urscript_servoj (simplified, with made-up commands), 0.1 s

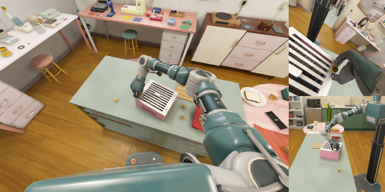R joints 67 18 -85 59 109 -87 -108, 519 -9 134, 0 2 -100, -82 58 1, 31, tips 15 24 124, 23 70 125, 6 70 125, -10 41 66, -22 39 60. Torso joints 832. Base. Head -5 58. Camera 124 -9 739, 53 -4 -85, -9 -100 0
servoj([1.1721, 0.3158, -1.4786, 1.0273, 1.8979, -1.5164, -1.8929])
rq_move(171)
set_thumb([0.015, 0.024, 0.124])
set_index([0.023, 0.070, 0.125])
set_middle([0.006, 0.070, 0.125])
set_ring([-0.010, 0.041, 0.066])
set_little([-0.022, 0.039, 0.060])
set_torso([0.832])
set_base([0.000, 0.000, 0.0000])
set_head([-0.0863, 1.0122])

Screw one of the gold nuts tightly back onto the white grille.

servoj([1.2321, 0.1771, -1.5848, 0.8850, 1.8492, -1.7172, -2.2817])
rq_move(176)
set_thumb([0.015, 0.025, 0.124])
set_index([0.023, 0.069, 0.125])
set_middle([0.006, 0.069, 0.125])
set_ring([-0.010, 0.041, 0.065])
set_little([-0.021, 0.039, 0.060])
set_torso([0.831])
set_head([-0.0840, 1.0094])
